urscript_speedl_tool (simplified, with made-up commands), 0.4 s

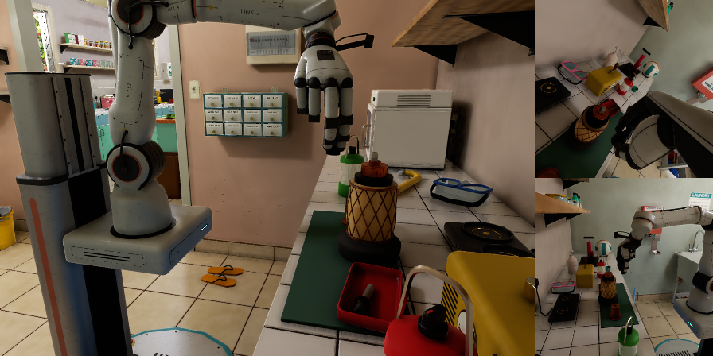R 134 108 686, 1 100 -1, -4 -1 -100, 18, tips 21 47 176, 34 87 178, 8 84 177, -14 61 79, -31 60 72. Base. Camera 342, 0 27 96, 100 1 0

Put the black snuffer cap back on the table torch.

speedl(in_tool([0.134, 0.112, -0.096, -0.02, 0.01, -0.64]), a=5)
rq_move(249)
set_thumb([0.000, 0.000, 0.000])
set_index([0.000, 0.000, 0.000])
set_middle([0.000, 0.000, 0.000])
set_ring([0.000, 0.000, 0.000])
set_little([0.000, 0.000, 0.000])
set_base([0.000, 0.000, 0.000])
